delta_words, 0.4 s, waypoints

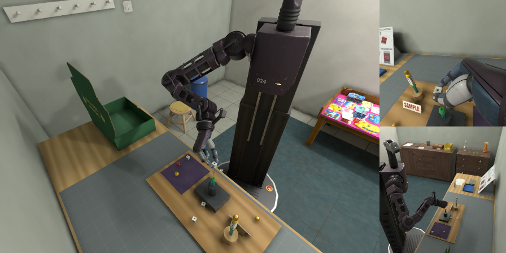R 67 515 408, 48 68 -56, -76 0 -65, 4, tips 12 26 105, 14 48 106, 6 38 54, -8 35 49, -18 34 44. Base. Camera 727, -1 65 76, 100 2 0

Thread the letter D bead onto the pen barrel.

R right 1 down 25 near 2 cw 1 close 4t501509497i502491497m500500500r500500500l500500500 B500500500
